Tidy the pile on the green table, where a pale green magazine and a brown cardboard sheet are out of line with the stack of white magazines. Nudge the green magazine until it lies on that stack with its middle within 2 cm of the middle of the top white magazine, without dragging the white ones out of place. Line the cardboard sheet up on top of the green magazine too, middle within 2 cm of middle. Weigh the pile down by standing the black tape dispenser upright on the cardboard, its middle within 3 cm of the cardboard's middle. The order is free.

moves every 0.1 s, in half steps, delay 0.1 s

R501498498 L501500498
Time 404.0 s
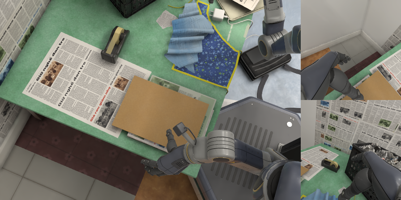C571 R545735424457586474411465530096t515488623i521606624m504606625r487607622l472604602e616759389 L512751296468578553560474575096t515512623i521394624m504394625r487393622l472396602e601759283

L501502498
R501496498e499506509 L501510498e500510500
Re497512518 L501520498e499522502
Re496516524 L501526498e498530503
Re495518525 L501530498e498532503
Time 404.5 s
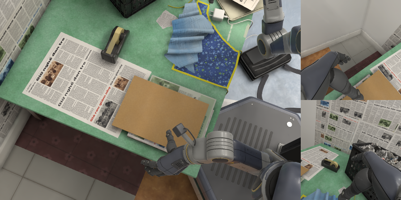C571 R545735424457586474411465530096t515488623i521606624m504606625r487607622l472604602e615762393 L512755296468578553560474575096t515512623i521394624m504394625r487393622l472396602e601763283

Re495518528 L501532498e499534502
Re496516527 L501530498e499532502
Re495514521 L499526497e499526502
R501500498e495510514 L499520497e500520500
Re498506506 L501510498e500510500
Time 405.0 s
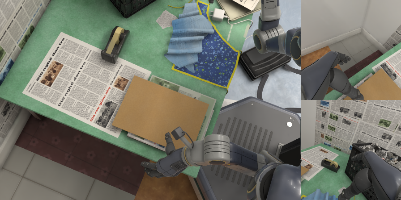C571 R545735424457586474411465530096t515488623i521606624m504606625r487607622l472604602e614766399 L512763296468578553560474575096t515512623i521394624m504394625r487393622l472396602e601771284

hold
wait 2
L500500500
L499500502
L497502508499506502500
L495508521497516505500
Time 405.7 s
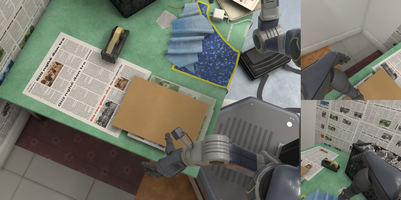C571 R545735424457586474411465530096t515488623i521606624m504606625r487607622l472604602e614766399 L512763296468578553561474575096t515512623i521394624m504394625r487393622l472396602e601771283

L493512539494524508500
L491516555492532512500
L492520568491542513500
L496526580493548514500
L501530590493552517500
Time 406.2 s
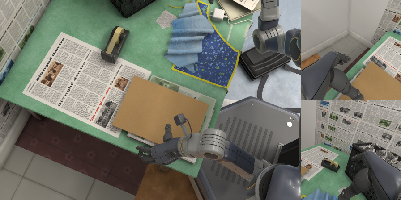C571 R545735424457586474411465530096t515488623i521606624m504606625r487607622l472604602e614766399 L510768311477580556583486554096t515512623i521394624m504394625r487393622l472396602e600775273

L508532601494556520500
L516534603498558520500e474512450
L522534605501558520500e464512451
L527530604505556521500e456510458
L531524599508552520500e453508465
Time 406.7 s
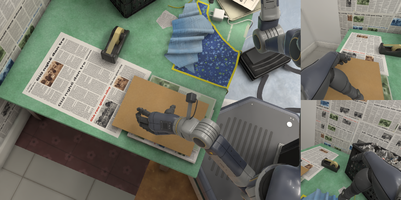C571 R545735424457586474411465530096t515488623i521606624m504606625r487607622l472604602e614766399 L515777340494579561600505503096t515512623i521394624m504394625r487393622l472396602e591778260

L534518594512548518500e451506473
L533510586515542517500e451504483
L531502578516538516500e452504491
L530496569517532514500
L525490561518526513500
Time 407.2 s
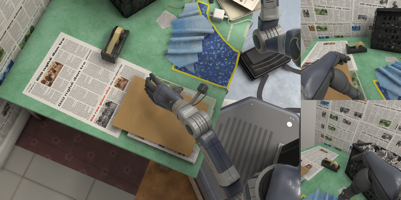C571 R545735424457586474411465530096t515488623i521606624m504606625r487607622l472604602e614766399 L524781365509572569590523464096t515512623i521394624m504394625r487393622l472396602e577779255

L519490550516520509500
L518488541514516507500e473498508
L513488531511512505500e484498509
L509492518508506503500
L504496508504502501500
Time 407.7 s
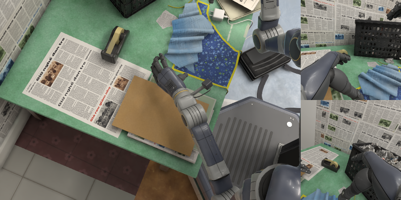C571 R545735424457586474411465530096t515488623i521606624m504606625r487607622l472604602e614766399 L529778377516564575582534454096t515512623i521394624m504394625r487393622l472396602e570778257

hold
hold
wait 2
L501496498
hold
L499498497
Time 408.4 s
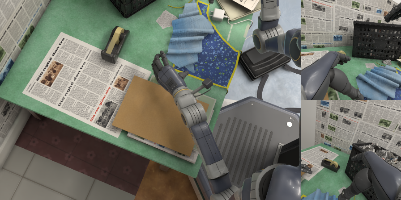C571 R545735424457586474411465530096t515488623i521606624m504606625r487607622l472604602e614766399 L529777378516563576581535454096t515512623i521394624m504394625r487393622l472396602e570778257

hold
hold
hold
L501520498
L500540500
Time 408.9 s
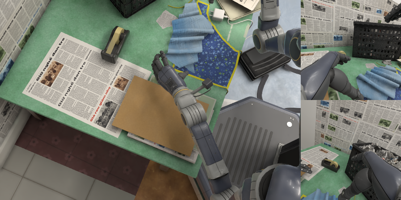C571 R545735424457586474411465530096t515488623i521606624m504606625r487607622l472604602e614766399 L529779377516563576581535454096t515512623i521394624m504394625r487393622l472396602e571779257

L498550496502500501500
L494554488
L490540476
L489522470
L490508469
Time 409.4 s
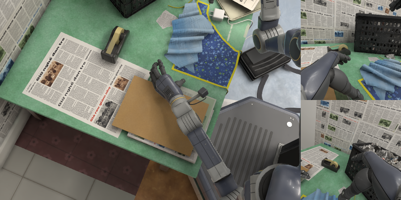C571 R545735424457586474411465530096t515488623i521606624m504606625r487607622l472604602e614766399 L527791373516563576581536454096t515512623i521394624m504394625r487393622l472396602e579779255

L490502466
L490498466
L490498466
L488500468
L492498473
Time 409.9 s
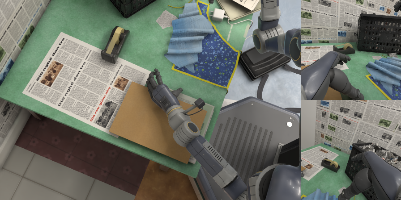C571 R545735424457586474411465530096t515488623i521606624m504606625r487607622l472604602e614766399 L524791364516563576581536454096t516512623i521394624m504394625r487393622l472396602e589778256

L497488486
L500476500
L503472507
L503474507
L502484504
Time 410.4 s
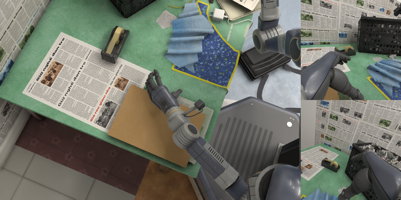C571 R545735424457586474411465530096t515488623i521606624m504606625r487607622l472604602e614766399 L524786364516563576581535454096t515512623i521394624m504394625r487393622l472396602e588778256

hold
L501498498
hold
L498498496
L485496483498504499500
L470492467498510496500
L452488447499516494500
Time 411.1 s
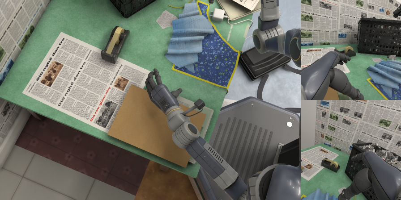C571 R545735424457586474411465530096t515488623i521606624m504606625r487607622l472604602e614766399 L522785361518563575580534452096t515512623i521394624m504394625r487393622l472396602e586778256

L437490429497520493500
L430496422497522493500
L429502419496524492500
L429504419496524492500
L430504422496522492500e405482468
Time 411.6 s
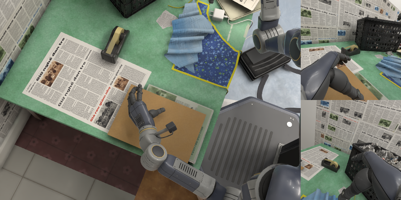C571 R545735424457586474411465530096t515488623i521606624m504606625r487607622l472604602e614766399 L505784341537564568571528435096t515512623i521394624m504394625r487393622l472396602e567778254

L430506422496522492500
L429506419496524492500
L432506423496524492500
L436508431497522493500
L451516451498514496500
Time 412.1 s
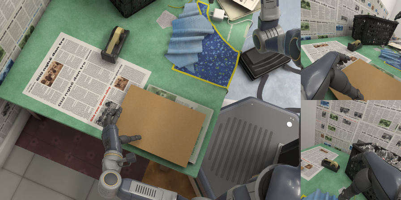C571 R545735424457586474411465530096t515488623i521606624m504606625r487607622l472604602e614766399 L486786319556562555557520420096t515512623i521394624m504394625r487393622l472396602e541768246

L471522472
L486516488498500499500
L498506496
hold
hold
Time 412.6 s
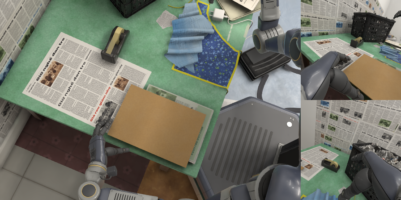C571 R545735424457586474411465530096t515488623i521606624m504606625r487607622l472604602e614766399 L480789313559561552554519418096t515512623i521394624m504394625r487393622l472396602e536765246

L500500500
hold
L505506503
L516518509500502500500
L525520513
L531510512
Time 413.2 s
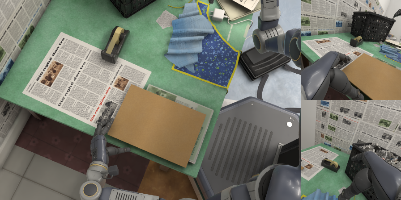C571 R545735424457586474411465530096t515488623i521606624m504606625r487607622l472604602e614766399 L482792315559562552553519417096t515512623i521394624m504394625r487393622l472396602e539766247

L533500508
L536498508
L536500508
L535500505
L535498505
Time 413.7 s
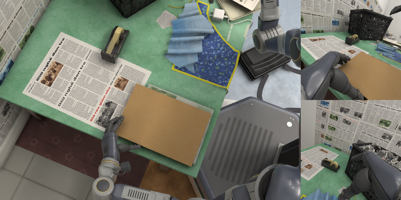C571 R545735424457586474411465530096t515488623i521606624m504606625r487607622l472604602e614766399 L492793317559562552553519417096t515512623i521394624m504394625r487393622l472396602e548771247

L534498507
L522492503
L506482499
L497476498
L494472498
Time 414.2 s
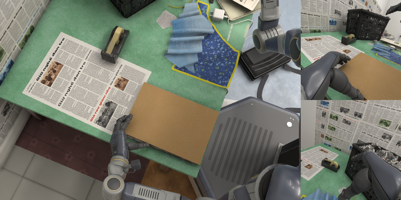C571 R545735424457586474411465530096t515488623i521606624m504606625r487607622l472604602e614766399 L497790318559562552553519417096t515512623i521394624m504394625r487393622l472396602e551773248

L495478497
hold
hold
L500498500
hold
L499494509500498500500
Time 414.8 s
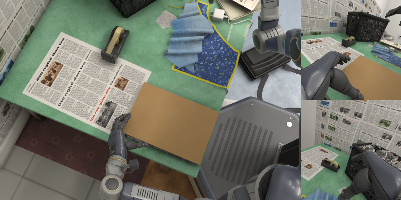C571 R545735424457586474411465530096t515488623i521606624m504606625r487607622l472604602e614766399 L496786318559562552553519417096t515512623i521394624m504394625r487393622l472396602e550773248

L497484522500494500500e494498498
L490474542499490502500t500496501i500505501m500505500r500505500l500503502
L484466565497486501500
L481464580497484501500i500506501m500505500r500505500l500503502
L480466586497480501500t500496501i500502500m500501500r500503500l500503501
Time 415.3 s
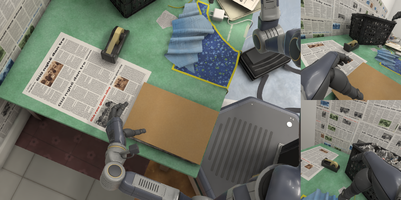C571 R545735424457586474411465530096t515488623i521606624m504606625r487607622l472604602e614766399 L492779332554563556561517423094t515508624i521400625m504399625r488398622l472399604e547771250

L480472588498478499500t500490502i500504501m500501500l500502501
L481474591500480500500t500496501i500501500
L478476592497480501500t500494501i500503501m500502500
L478478592497480501500t500492501i500505501m500504500
L479482590497480501500t500504499i500498500m500501500
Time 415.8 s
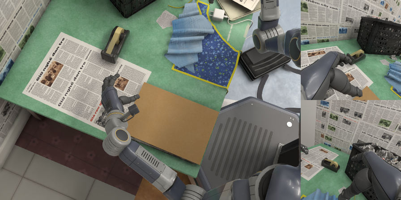C571 R545735424457586474411465530096t515488623i521606624m504606625r487607622l472604602e614766399 L486773358543564564574515435082t515500626i521404626m504401625r488400622l472400605e538767258

L478486592497478501500t500506499i500497499e464476541
L479490593497476501500m500499500e465472547
L479494593497478501500
L477496593497478501500
L477498593496478502500
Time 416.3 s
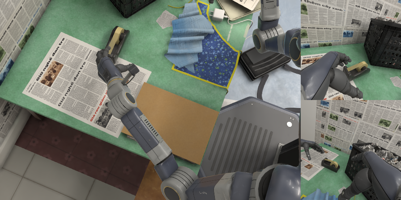C571 R545735424457586474411465530096t515488623i521606624m504606625r487607622l472604602e614766399 L479770385530566569586513450090t515506625i521401625m504401625r488400622l472400605e529759273

L477502589498480503500
L479512583499482502500
L483520566498486499500
L487522547498490499500
L491518528499494502500
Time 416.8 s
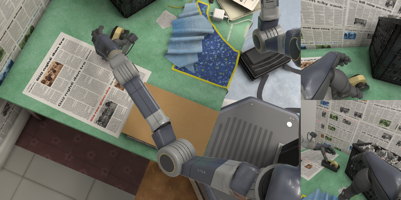C571 R545735424457586474411465530096t515488623i521606624m504606625r487607622l472604602e614766399 L474774405521567571592512462090t515506625i521401625m504401625r488400622l472400605e527749291

hold
hold
hold
hold
L501518498
L500538500
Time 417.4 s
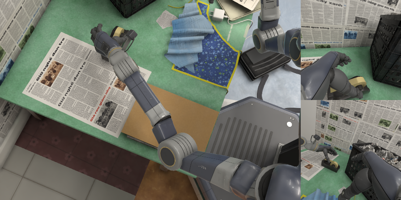C571 R545735424457586474411465530096t515488623i521606624m504606625r487607622l472604602e614766399 L473776407519568571592513463090t515506625i521401625m504401625r488400622l472400605e528748293

L500554500
L499560497500498500500t500497500i500504500m500504500r500504500l500501500
L499556497i500505500m500505500r500505500l501506503
L499544497t500497500i500505500m500505500r500505500
L501522498t500497499i500504500m500504500r500505500
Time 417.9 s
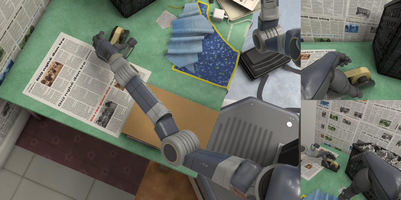C571 R545735424457586474411465530096t515488623i521606624m504606625r487607622l472604602e614766399 L473791407519568571592512463083t515503625i521406625m504405625r488404622l472403606e531749297

Li500502500r500503500l500502501
Lt500497500
L501498498t500496501i500503500m500502500r500507500l500505502
Lt500485501i500509500m500505500r500507500l500506502
Lt500496500i500505500m500505500r500505500l500505501
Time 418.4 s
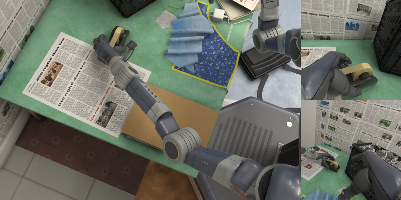C571 R545735424457586474411465530096t515488623i521606624m504606625r487607622l472604602e614766399 L473793407519568571592512464072t516497625i521411625m504409625r488412622l473410609e531748297

Lt499504499i500505500m500505500r500505500l500504500
Lt500506499i500505500m500505500r500505500l500503500
Lm500505500r500505500l500504500
Li500505500m500505500r500505500l500505500
Li500505500m500505500r500505500
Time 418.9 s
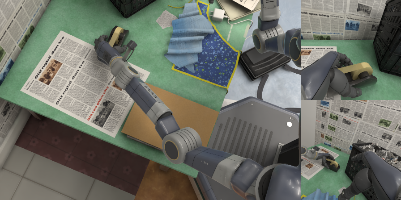C571 R545735424457586474411465530096t515488623i521606624m504606625r487607622l472604602e614766399 L473793407519568571592512464067t515500624i521419625m504417625r488419622l473417609e531748297

Li500505500m500505500r500505500l500504500
Li500505500m500505500r500505500l500504500
Li501500500m500505500r500505500l500504500
Li500499500m500505500r500499500l500504500
Li500499500m500505500r500499500l500504500
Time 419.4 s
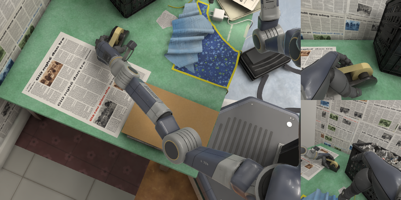C571 R545735424457586474411465530096t515488623i521606624m504606625r487607622l472604602e614766399 L473793407519568571592512464062t515500624i521422626m504424625r488425622l473424609e531748297

Lt500490500i500505499m500502499r500501500
Lt501477500i500512498m500504498l500501500
Lt502466497i499517497m500507498r500504499l500501500
Lt502469497i499516497m500508498r500504499l500502500
Lt502468495i499519496m500512497r500505499
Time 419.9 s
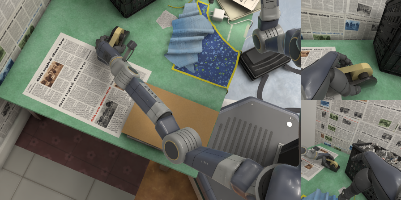C571 R545735424457586474411465530096t515488623i521606624m504606625r487607622l472604602e614766399 L473793407519568571592512463053t515493625i521425625m504425625r488425621l472425609e531748297

L501494498t501468495
L501478498l501503500
L501458498m501511498
L499440502e484494484
L499442497
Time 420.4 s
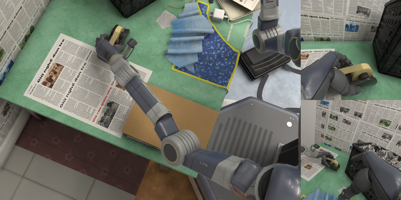C571 R545735424457586474411465530096t515488623i521606624m504606625r487607622l472604602e614766399 L473787407519568571592512463053t515494625i520426625m504427625r487427621l472427609e529749295

L498462496
hold
L501492498
hold
hold
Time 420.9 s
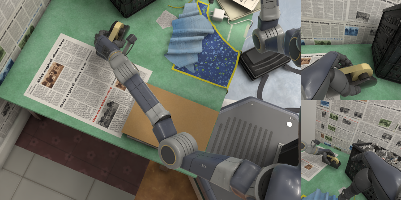C571 R545735424457586474411465530096t515488623i521606624m504606625r487607622l472604602e614766399 L473782407519568571592512464053t515494625i520426625m504427625r487427621l472427609e528748293

hold
hold
L501494498
L503494499
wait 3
L511488481
L523484463500502500500i500517496m500509497l499502500
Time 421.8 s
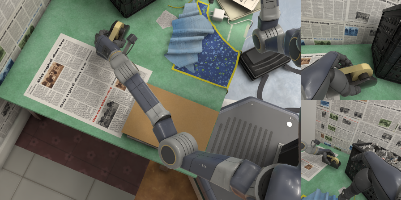C571 R545735424457586474411465530096t515488623i521606624m504606625r487607622l472604602e614766399 L473782407519568571592512464053t515494625i520426625m504427625r487427621l472427609e528750292

L538480441501506498500
L550478425501508498500
L555482417500508500500
L558486416500510500500l501503500
L558490416500510500500e545544429
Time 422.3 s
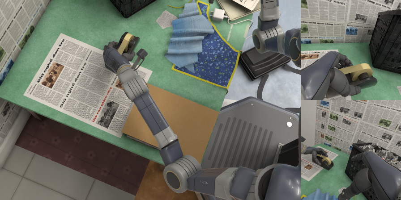C571 R545735424457586474411465530096t515488623i521606624m504606625r487607622l472604602e614766399 L486778388522568570590512459053t515494625i520426625m504427625r487427621l471427609e537765272

L556492415500510500500e551540433
L556494415500510500500e563538441
L559496415501510498500e573534451
L561496416501510498500
L558494416500510500500
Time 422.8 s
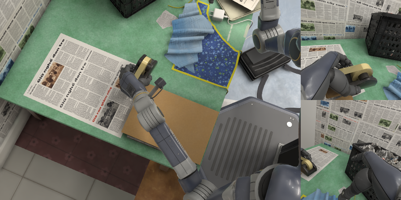C571 R545735424457586474411465530096t515488623i521606624m504606625r487607622l472604602e614766399 L501777365528568568587513452053t515494625i520426625m504427625r487427621l472427610e556776257

L558494416500512500500
L559496415500512500500
L559496415498510499500
L558496416499510497500
L555500421501510498500
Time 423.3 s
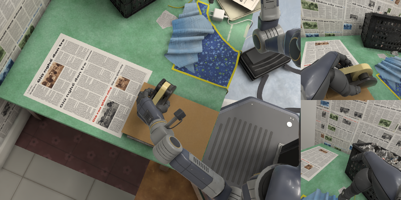C571 R545735424457586474411465530096t515488623i521606624m504606625r487607622l472604602e614766399 L517777341533568566583513446053t515494625i520426625m504427625r487427621l472427610e585779258

L549510429500510500500
L534528455500508500500
L518542481
L508540496
L501526498
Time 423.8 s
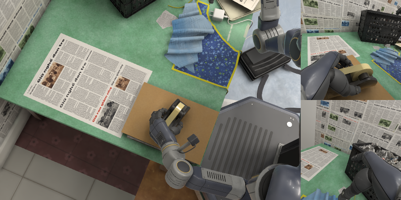C571 R545735424457586474411465530096t515488623i521606624m504606625r487607622l472604602e614766399 L526784329536568564580513442053t515494625i520426625m504427625r487427621l472427610e600776264

L501510498
hold
hold
L503498499t500474497i500513497m500507498r500502500l501502500
Lt500491500i500504500m500502500r500501500l500501500
Lt500501500i500499500m500499500r500499500l500499500
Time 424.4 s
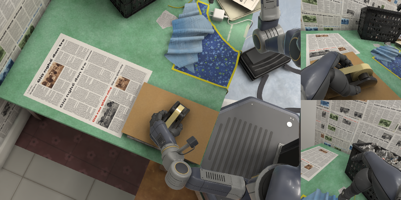C571 R545735424457586474411465530096t515488623i521606624m504606625r487607622l472604602e614766399 L526787329536568564580513441053t515494625i520426625m503427625r487427622l472427610e601775264

Lt500502500i500498500m500498500r500498500l500498500
Lt500503500i500497500m500497500r500496500l500496500
Lt501503500i500496500m500496500r500495500l500495500
Lt501510500i500483500m500483500r500481500l500481498
Lt500508500i500482500m501482500r500484500l500480497
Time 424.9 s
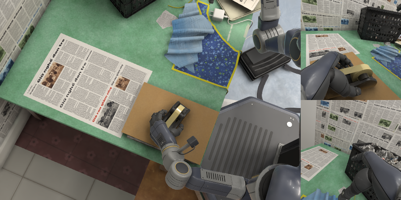C571 R545735424457586474411465530096t515488623i521606624m504606625r487607622l472604602e614766399 L526786329536568564580513441062t515499625i520422625m503422625r487422622l472422610e600776264

Lt500503500r500486500
Lt500496500l501495498
Li501499500m500498500
hold
L500496500t500505500i500494500m500493500r500493500l500495498
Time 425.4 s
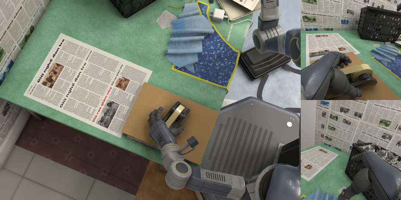C571 R545735424457586474411465530096t515488623i521606624m504606625r487607622l472604602e614766399 L526787329536568564580513441082t515502625i521405625m504405625r487405622l472404607e600776264

L500478500t500511498i500492500m500488500r500489500l500492496
L499454497r500490500
L499426497i500495499r501494499
L498408496
L491402484r500499500
